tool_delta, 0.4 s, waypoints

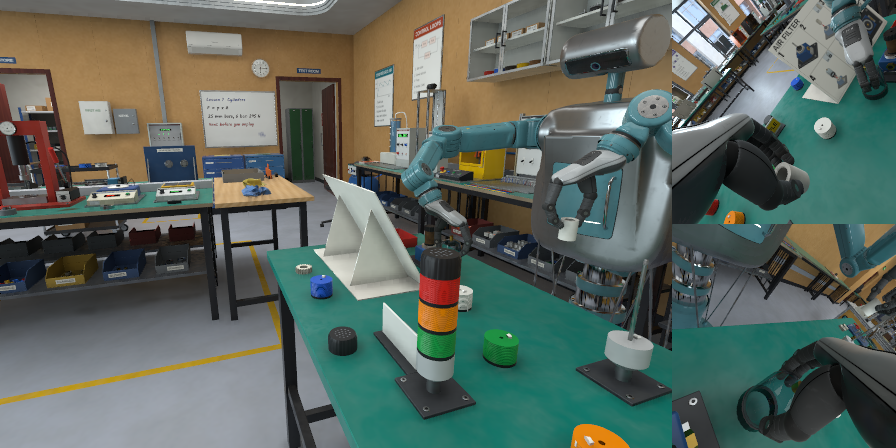R 309 314 938, 1 100 1, 70 0 -71, 50, tips 14 15 125, 23 79 125, 7 79 125. L 450 173 681, 0 100 0, 100 0 -4, 22, tips 15 -28 124, 21 -63 125, 4 -67 125. Base. Camera 398, 0 25 97, 100 2 0

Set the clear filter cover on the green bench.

R500499522500499503485t500509499i500496499m500496499 L500500500500500500485t500491498i500504499m501505498 B500500500
